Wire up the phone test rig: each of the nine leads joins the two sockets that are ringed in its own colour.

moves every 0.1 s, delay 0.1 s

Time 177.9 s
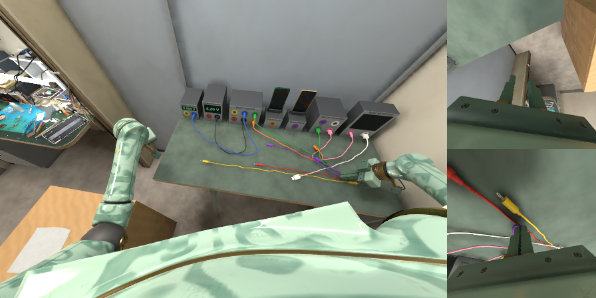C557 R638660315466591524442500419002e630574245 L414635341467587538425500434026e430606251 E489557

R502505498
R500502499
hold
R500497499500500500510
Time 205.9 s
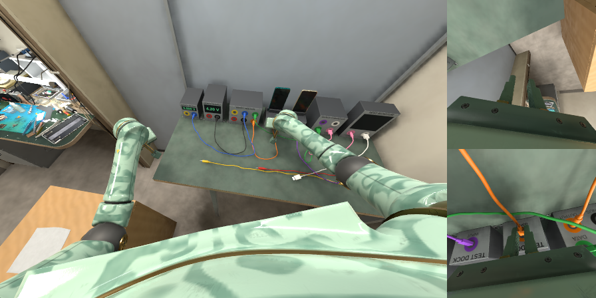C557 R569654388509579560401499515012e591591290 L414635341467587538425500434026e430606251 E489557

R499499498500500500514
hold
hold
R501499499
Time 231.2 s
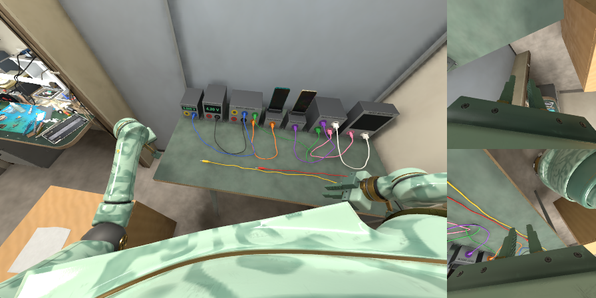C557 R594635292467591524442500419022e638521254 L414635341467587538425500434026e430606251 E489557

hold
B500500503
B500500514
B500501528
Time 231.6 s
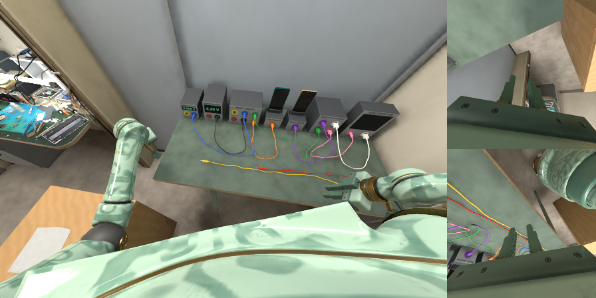C557 R594636292467591524442500419022e638521254 L414635341467587538425500434026e429606251 E489557

B500501543
B501501556
B501501566
B501502572
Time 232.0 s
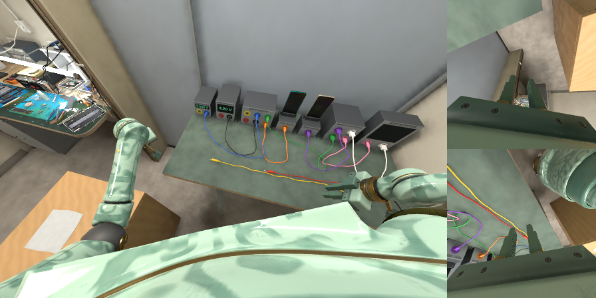C557 R594636292467591524442500419022e638521254 L414635341467587538425500434026e430606251 E489557

B500502575
B500502576
B500501571
B501501565
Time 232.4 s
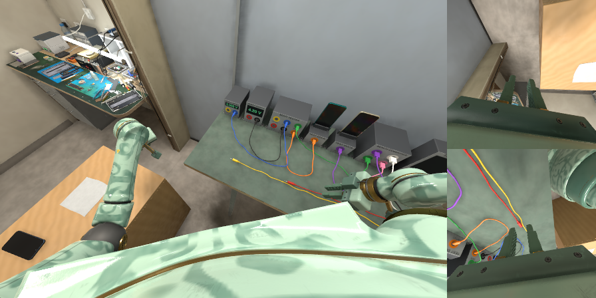C557 R594636292467591524442500419022e638521254 L414635341467587538425500434026e430606251 E489557

B501501555
B500501543
B500501530
B500501514
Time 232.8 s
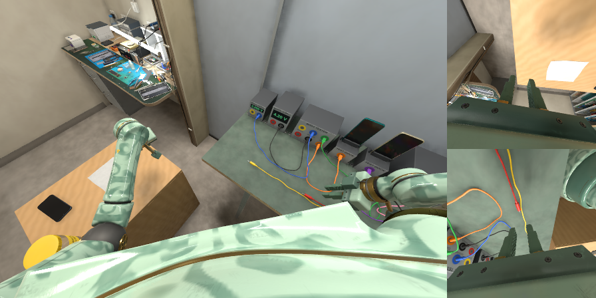C557 R594636292467591524442500419022e638521254 L414635341467587538425500434026e430606251 E489557

hold
hold
hold
hold
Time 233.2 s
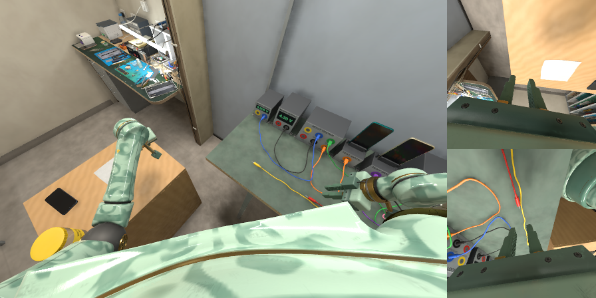C557 R594636292467591524442500419022e638521254 L414635341467587538425500434026e429606251 E489557

E499500
E485497
E458493
E426487
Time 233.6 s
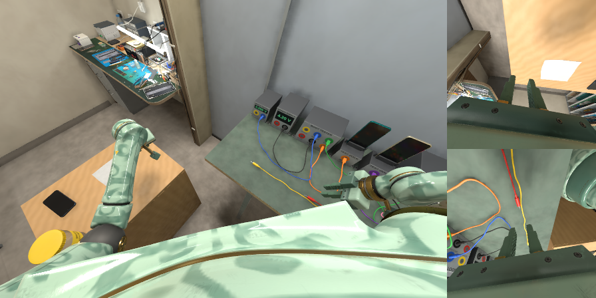C557 R593636294466591523444500417022e637521258 L412635338466587537427500432026e429607249 E488556

E404484
E402483
E423487
hold
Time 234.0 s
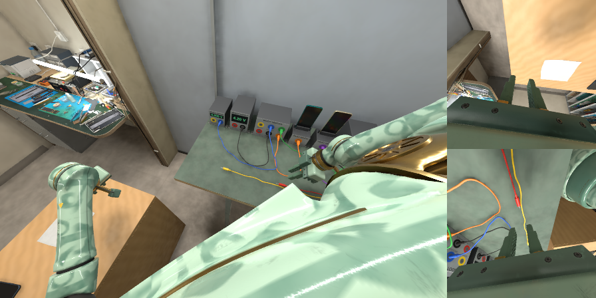C553 R564637322460591509478500403022e618522304 L379636297455587522456500410026e428608220 E466553

hold
hold
hold
hold
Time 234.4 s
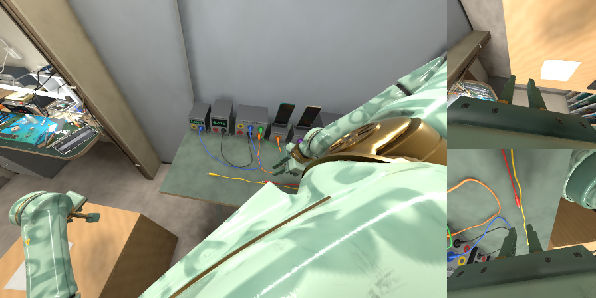C552 R553637328459591505489500401022e609523316 L372637283453587517467500406026e429608212 E460552

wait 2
R500509500
R500519500
R500529500
R501534499
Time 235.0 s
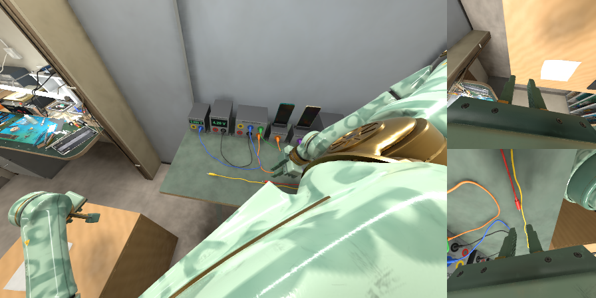C552 R553643328459591505489500401022e610527317 L372637283453587517467500406026e429608212 E460552

R500534499
R500529500500500499500
R500518500
R501508499
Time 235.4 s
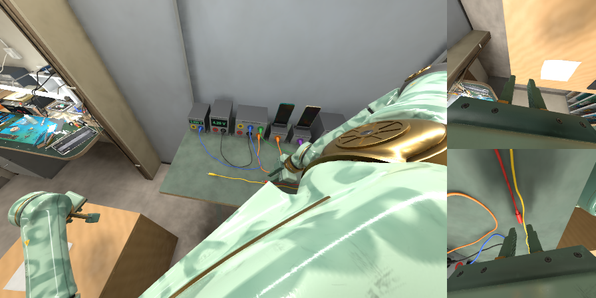C552 R553656328459591504489500401022e608539320 L372637283453587517467500406026e429608212 E460552

R501502499
hold
R500500500
hold
hold
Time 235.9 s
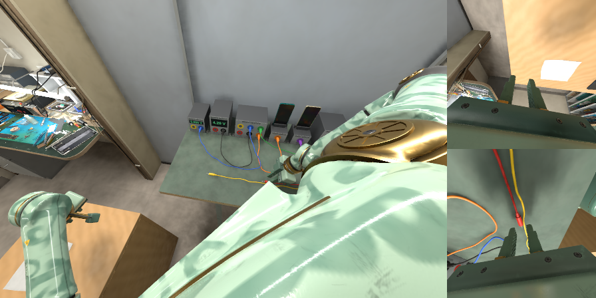C552 R553657328460591505489500401022e608541320 L372637283453587517467500406026e429608212 E460552

hold
R502509501500500500496
R503518502500499500500
R501519502
R501514500
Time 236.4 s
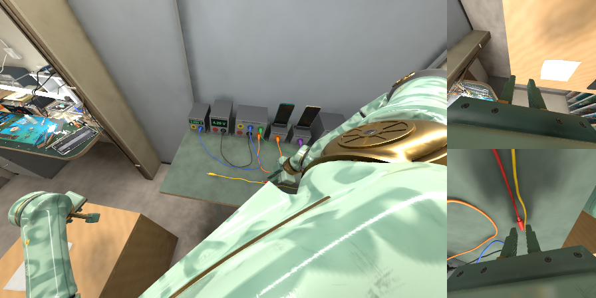C552 R554661328460591504490500401018e606544322 L372637283453587517467500406026e429608212 E460552

R500507499
R500504499501500500482
hold
hold
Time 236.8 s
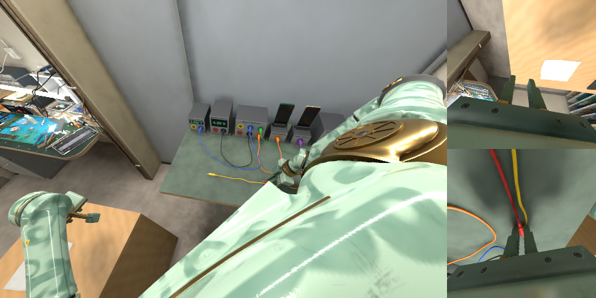C552 R554664328459591504490500401011e605546323 L372637283453587517467500406026e429608212 E460552

hold
hold
hold
R501491502500503500500
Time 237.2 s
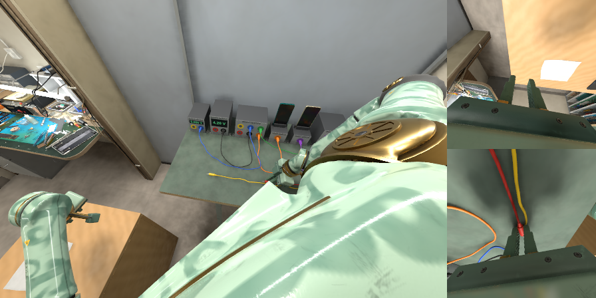C552 R554664328459591504490500401011e605546323 L372637283453587517467500406026e429608212 E460552

R500477502500506500500
R498462502500508500500e516472484 Le500500499
R497453502500510500500
R490453507500514501500
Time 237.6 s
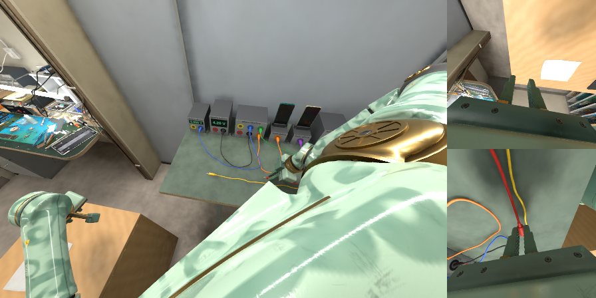C552 R554653329460591508481500402011e608539319 L372637283453587517467500406026e429608212 E460552

R484460514500517500500
R475472523500519500500
R469484528500519500500
R465493531500519501500
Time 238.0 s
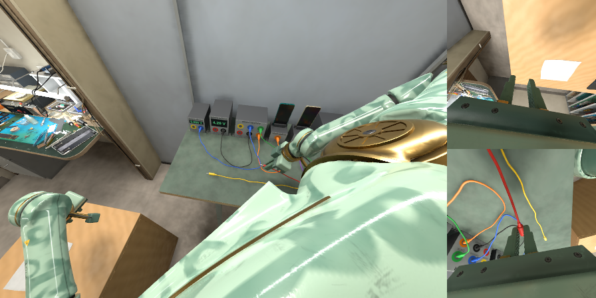C552 R546638336464592517457500409011e612531315 L372637283453587517467500406026e429608212 E460552

R464497534500520500500
R464499534500520500500
R463499533501520500500
R464499533501519500500
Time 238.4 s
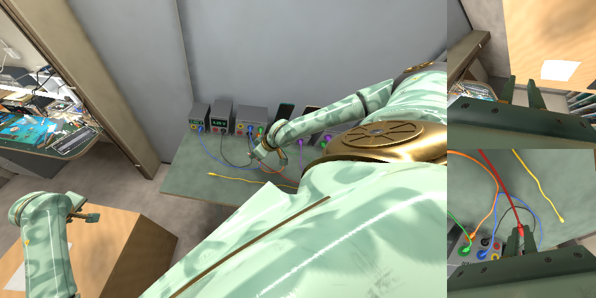C552 R531637349470592526434500425011e606540323 L372637283453587517467500406026e429608212 E460552

R464499533501519500500
R464500533500520500500
R464499532500520500500e462520522
R464499532501519500500e460517521
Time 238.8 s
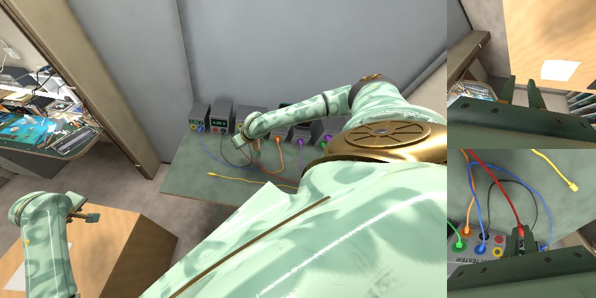C552 R516637363479592534415500447011e593551332 L372637283453587517467500406026e429608212 E460552

R465499532501519500500
R465499532501519500500
R465499531501519500500
R464499532501520500500
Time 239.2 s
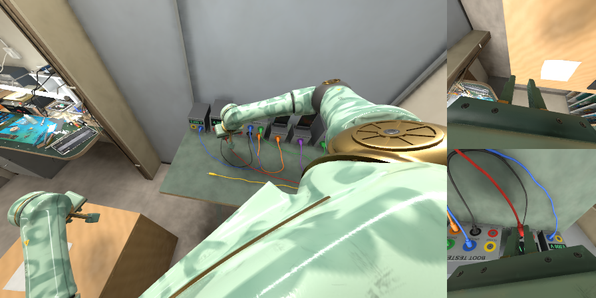C552 R501637377489591539404500473011e576558340 L372636283453587517467500406026e429608212 E460552

R465501532500520500500
R468508531500519500500
R475519527501518500500
R485529521502514501500
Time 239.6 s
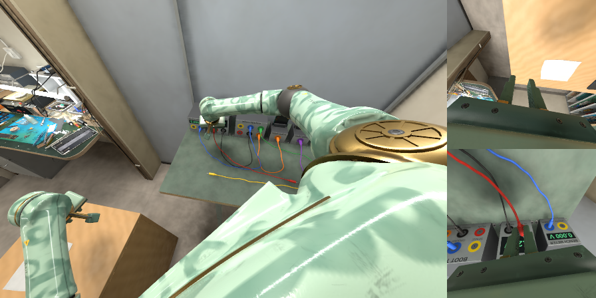C552 R487640390501592540400501501011e554564343 L372636283453587517467500406026e429608212 E460552

R495534515501510501500
R501535512501507500500
R503530511501505500500
R503519509
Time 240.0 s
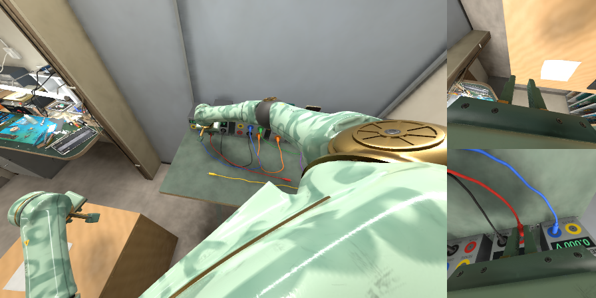C552 R484653396507592540401501516011e538571340 L372636283453587517467500406026e429608212 E460552

R503507507
hold
hold
hold
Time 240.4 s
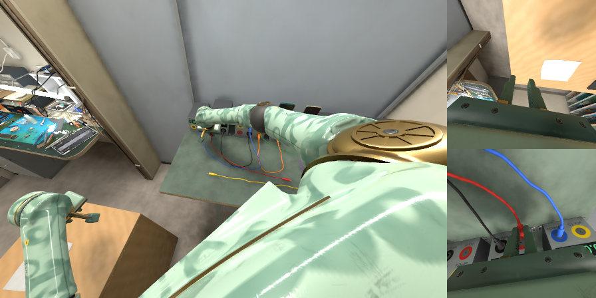C552 R485657398507591540402500517011e533574338 L372636283453587517467500406026e429608212 E460552

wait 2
R502498500
R504497500
R506496500e507494504
R507496500
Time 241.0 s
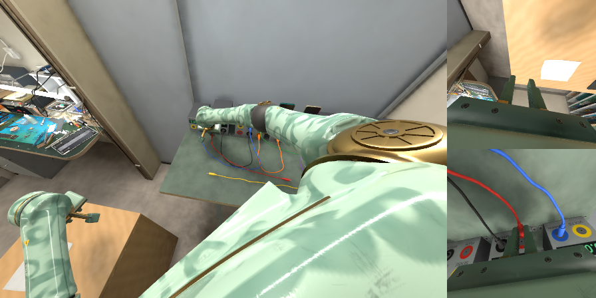C552 R486656398507591540401500517011e535573338 L372636283453587517467500406026e429608212 E460552

R505496502
R503498503
R501498505
R501499505
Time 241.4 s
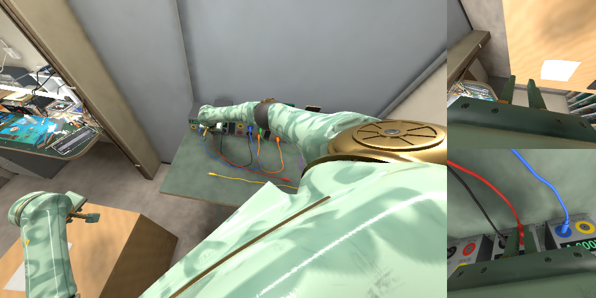C552 R488655399507591540401500517011e537572339 L372637283453587517467500406026e429608212 E460552

R501499505
R501499504
R501499503
hold
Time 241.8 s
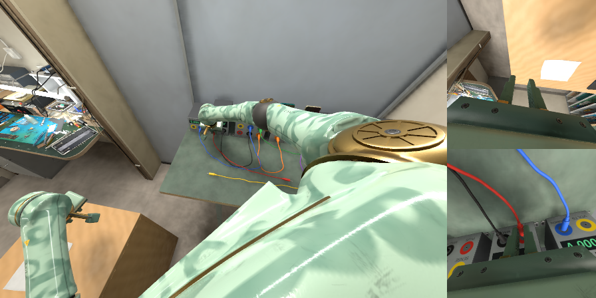C552 R488655401507592540401500517011e535572339 L372637283453587517467500406026e429608212 E460552

hold
R502499506
R503500509
R503500511
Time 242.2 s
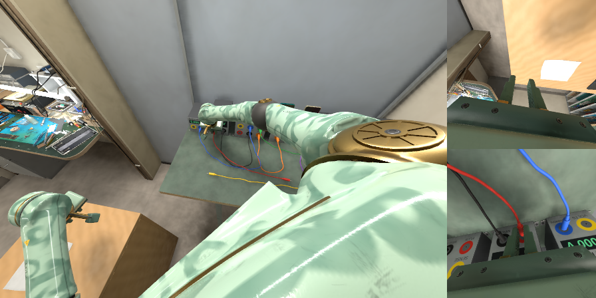C552 R488655402507592539401500517011e535572339 L372637283453587517467500406026e429608212 E460552

R503500511
R503500512
hold
hold
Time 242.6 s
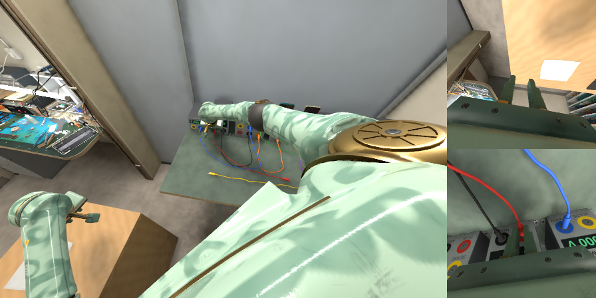C552 R488655404507592538401501517011e532572339 L372637283453587517467500406026e429608213 E460552

hold
hold
R501499503
R501499499
R501499498
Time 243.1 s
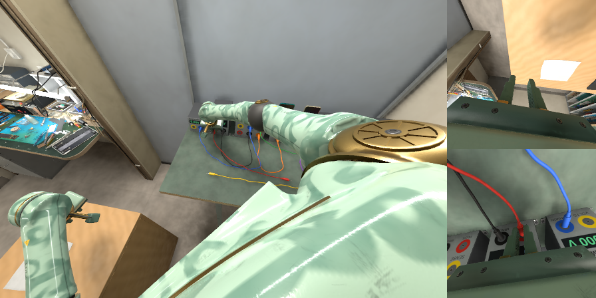C552 R488655404507592539401501517011e532572339 L372637283453587517467500406026e429608212 E460552

hold
hold
R500499498
R500499498500500500514
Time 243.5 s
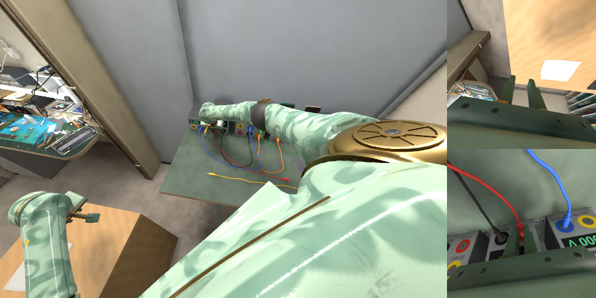C552 R488655403507591540401500517011e534572338 L372637283453587517467500406026e429608212 E460552

hold
hold
hold
R500498499 L502499500
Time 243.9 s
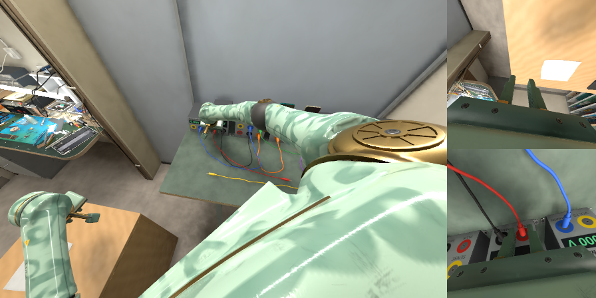C552 R488655403507591540401500517025e534572339 L372637283453587517467500406026e429608212 E460552

R500488494 L513495502499501497500
R499478489 L526491503498502495500
R498472484 L533489504497502494500
R497472480500501500496 L532490504497502494500
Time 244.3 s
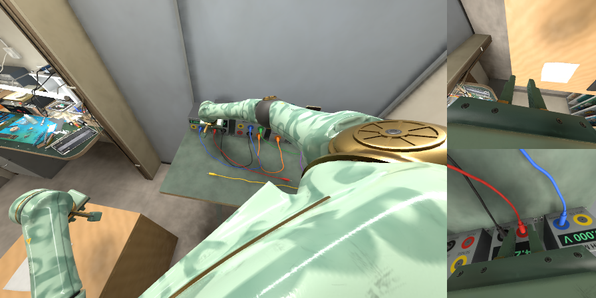C552 R488651401507591540401500517025e539570340 L378635284456588516465500406026e433609214 E460552

R496471474 L520494503
R495473472 L507498501499500498500
R496482480 L501499499500500499500
R499493492
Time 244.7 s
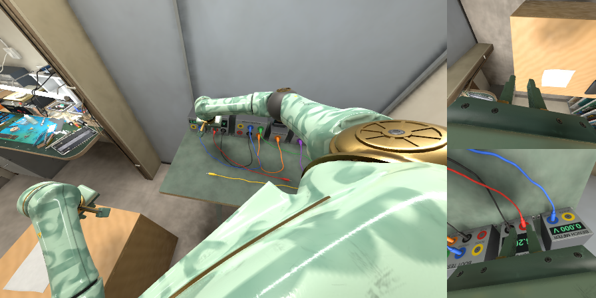C552 R486639391507591541402500518021e547565343 L386632285462591514464500407026e439609219 E460552

R501499499499500499500
R500500500
hold
hold
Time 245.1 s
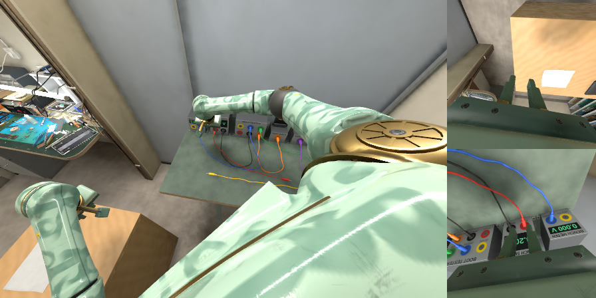C552 R486637389508591540402500518021e547565343 L386632285462591515464500407026e439609218 E460552

L500500500
hold
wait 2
Re502507497
R499499499e502516493
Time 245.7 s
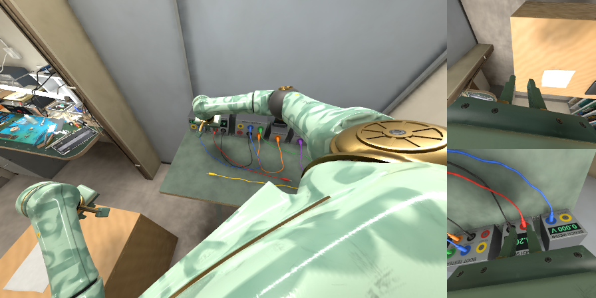C552 R486637389508591540402500518021e547565343 L386632285462591515464500407026e439609219 E460552

R499499499500499500500e503524489
Re501526487
R500500500e499527486
Re497526485
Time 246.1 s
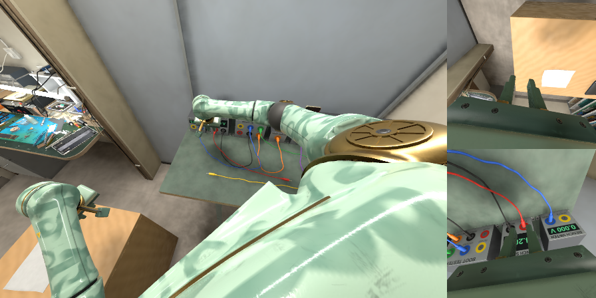C552 R486637389507592540401500517021e548573339 L386632285462591515464500407026e439609219 E460552

R499500500e495525484
Re493524482 L500499500
R499499499501500500500e490524481
Re486529475
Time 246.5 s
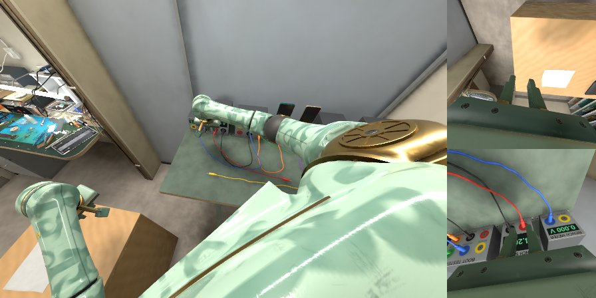C552 R486637389507591540401500517021e546582334 L386632285462591515464500407026e439609219 E460552

R500501499e484527475
Re483520478
R499499500501500500500e481518478
Re482515480
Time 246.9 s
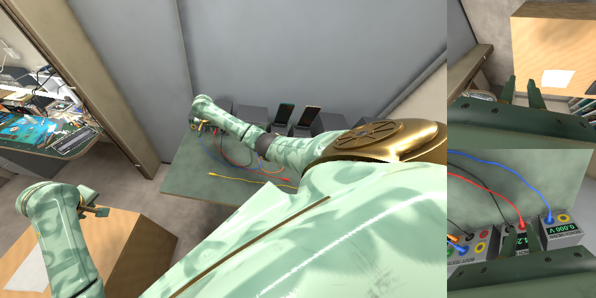C552 R486637389507592540402500518021e540593324 L386632285462591515464500407026e439609219 E460552

hold
hold
hold
B500500501
B502503508
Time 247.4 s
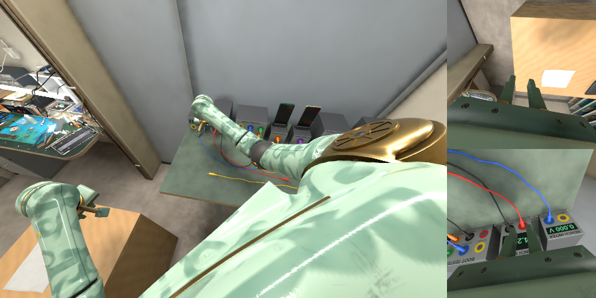C552 R486637389507591540402500518021e535596319 L386632285462591515464500407026e439609219 E460552

B506507523
B510513541
R498500499 B514518556
B516521564
